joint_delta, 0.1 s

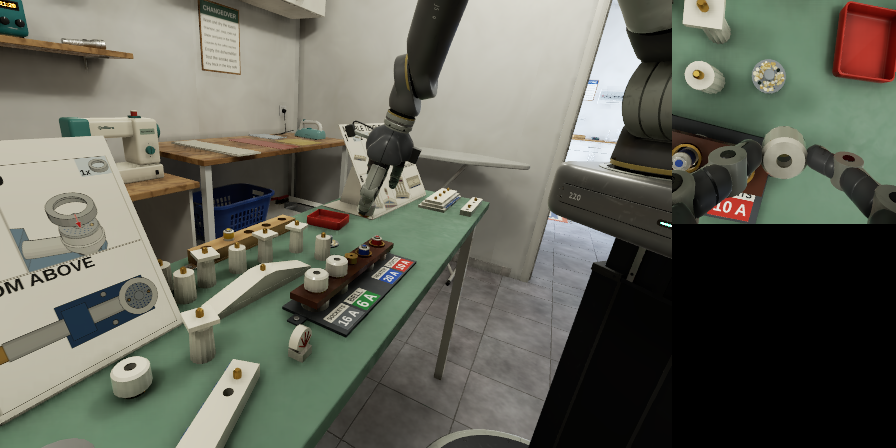R joints -1 42 -64 131 69 41 -8, 333 -384 122, 16 -24 -96, -58 -81 10, 34, tips 0 -30 175, 30 126 155, 0 28 177, -30 126 156. Torso joints 839. Base. Camera 637 325 340, -29 -89 -34, -96 28 7

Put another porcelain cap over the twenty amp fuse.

R437500490490399537575485t500512496i500502498m500485495r500501499 B500500500
